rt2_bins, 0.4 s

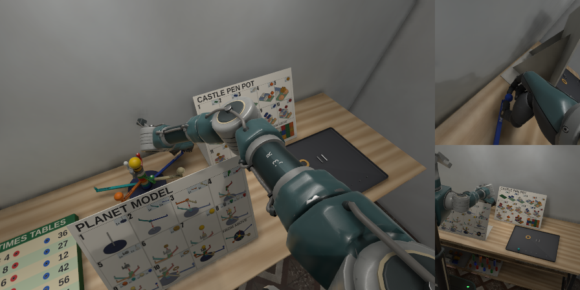R 669 -116 42, 15 0 -99, 32 -94 5, 6, tips 17 32 107, 18 61 108, 6 45 63, -10 43 57, -22 41 51. Base. Head -24 50. Camera 125 -34 708, 59 -26 -77, -41 -91 0

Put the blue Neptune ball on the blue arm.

0 128 127 131 128 128 128 220 128 123 128 127 134 128 128 128 130 128 128 128 128 128 128 128 128 128 128 128
